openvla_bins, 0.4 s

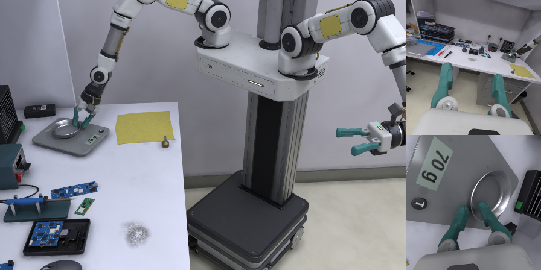R -428 -40 1524, -45 84 29, -77 -20 -60, 16. L 351 15 1057, -98 14 -10, -16 -49 86, 72. Camera 862, 1 -83 -56

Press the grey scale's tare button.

161 113 116 116 142 132 0 128 128 128 128 128 128 255
